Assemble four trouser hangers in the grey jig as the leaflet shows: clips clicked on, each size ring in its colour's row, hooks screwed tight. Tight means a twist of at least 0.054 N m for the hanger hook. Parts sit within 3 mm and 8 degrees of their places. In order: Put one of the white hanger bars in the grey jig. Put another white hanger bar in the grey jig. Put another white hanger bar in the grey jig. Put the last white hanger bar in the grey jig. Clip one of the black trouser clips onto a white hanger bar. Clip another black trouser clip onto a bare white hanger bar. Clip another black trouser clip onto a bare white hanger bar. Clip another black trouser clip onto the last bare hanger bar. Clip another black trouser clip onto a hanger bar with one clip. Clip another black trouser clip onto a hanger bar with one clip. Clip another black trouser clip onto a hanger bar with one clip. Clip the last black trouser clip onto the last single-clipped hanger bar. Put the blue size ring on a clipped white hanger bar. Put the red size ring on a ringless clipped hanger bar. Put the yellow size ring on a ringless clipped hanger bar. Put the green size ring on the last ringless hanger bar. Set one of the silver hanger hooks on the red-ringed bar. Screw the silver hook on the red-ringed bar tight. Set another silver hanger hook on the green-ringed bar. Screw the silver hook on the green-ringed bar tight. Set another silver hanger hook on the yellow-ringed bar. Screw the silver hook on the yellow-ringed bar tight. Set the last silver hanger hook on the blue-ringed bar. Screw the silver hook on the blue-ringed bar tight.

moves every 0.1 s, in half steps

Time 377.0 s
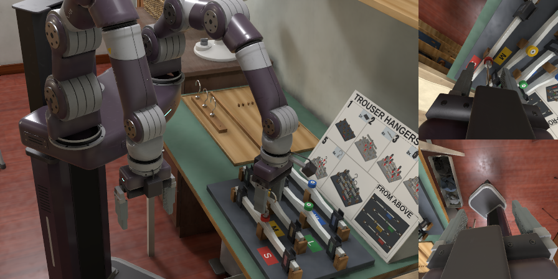C533 R476685459500600500414500449094e452567486 L545703496499600499567501575056e515600540

L498498504500456500500
L499500502500418500500
L499498502500398500500
L499498502500394500500
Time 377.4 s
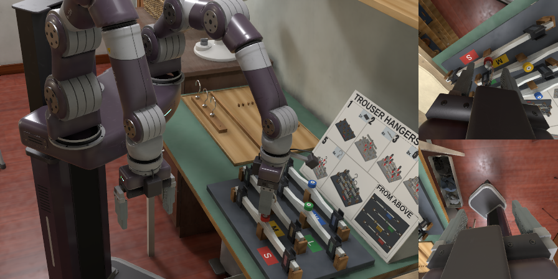C533 R476685459500600500414500449094e452567486 L545703497499600500522501598056e515600540

L499498502500394500500
L498498504500396500500
L498498504500396500500
L499498502500394500500
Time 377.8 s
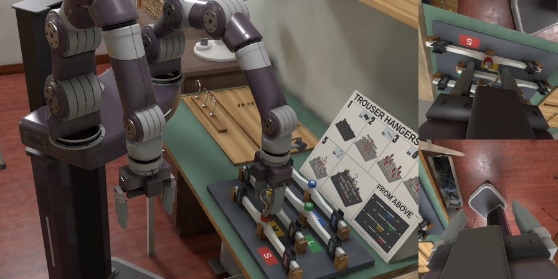C533 R476685459500600500414500449094e452567486 L545703497499600499447500585056e515600540

L499498502500394500500
L499498502500396500500
L499500502500396500500
L499500502500394500500
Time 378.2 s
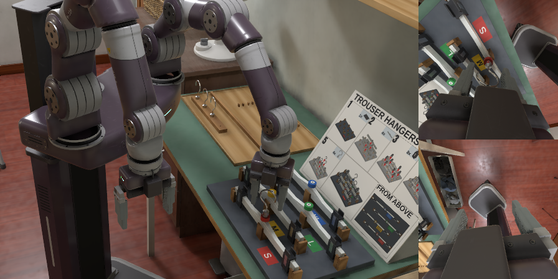C533 R476685459500600500414500449094e452567486 L545703497500600500403500523056e515600540

L498498504500394500500
L498498504500396500500
L499498502499396502500
L499498502499394502500
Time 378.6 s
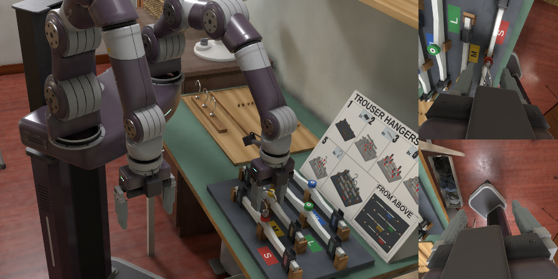C533 R476685459500600500414500449094e452567486 L545703497499600500415500448056e515600540

L499498502500394500500
L499498502500396500500
L499498502500396500500
L498498504500394500500
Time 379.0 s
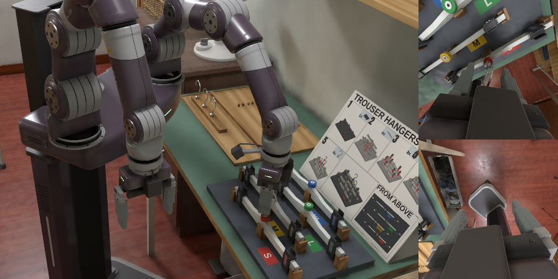C533 R476685459500600500414500449094e452567486 L545703497499600500477500403056e515601540

L499498502498394499500
L499498502498394499500
L499498502500396500500
L498498504500396500500
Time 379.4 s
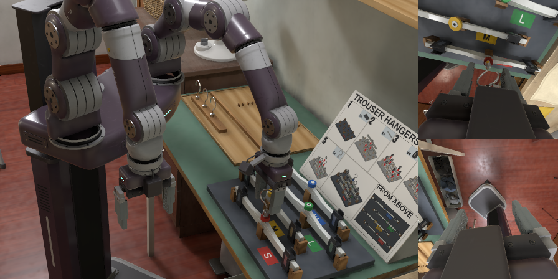C533 R476685459500600500414500449094e452567486 L545703497499600500552501415056e515600540

L499498502500396500500
L499498502500394500500
L499498502500394500500
L499498502500396500500
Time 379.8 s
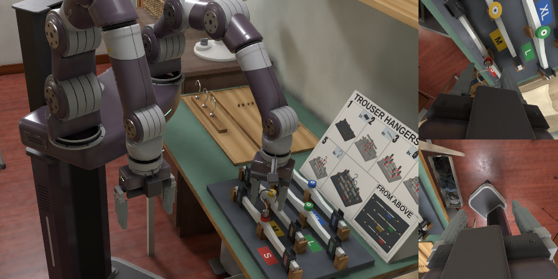C533 R476685459500600500414500449094e452567486 L545703497499600500597501476056e515601540

L499498502500396500500
L499498502500402500500
L498498504500438500500
L498498504501478498500
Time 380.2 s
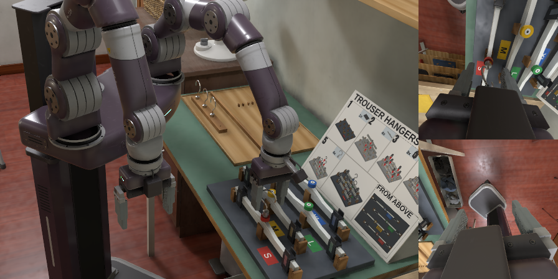C533 R476685459500600500414500449094e452567486 L545703497498600500592502540056e515600540

hold
L499498502498500499460
L499500502498500499460
L499500502500500500465
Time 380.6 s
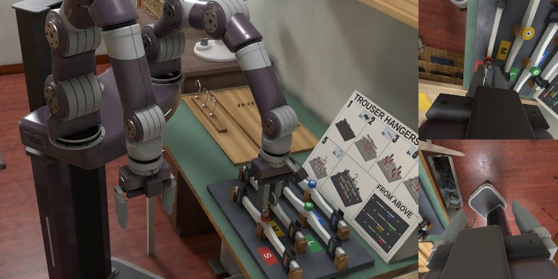C533 R476685459500600500414500449094e452567486 L545703497499600500591501542016e515600540

hold
hold
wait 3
L499498502500544500500
L499498502500588500500
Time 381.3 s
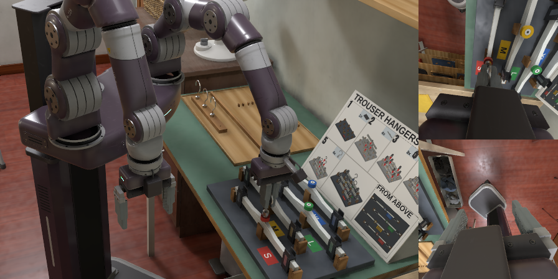C533 R476685459500600500414500449094e452567486 L545703497499600500595501530007e515600540

L499498502500604500500
L499498502500604500500
L499498502500604500500
L499498502500604500500
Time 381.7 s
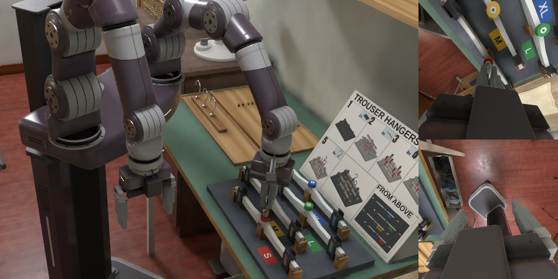C533 R476685459500600500414500449094e452567486 L545703497499600500589501455007e515600540

L499498502500606500500
L499498502500606500500
L501498503500604500500
L501500503500604500500
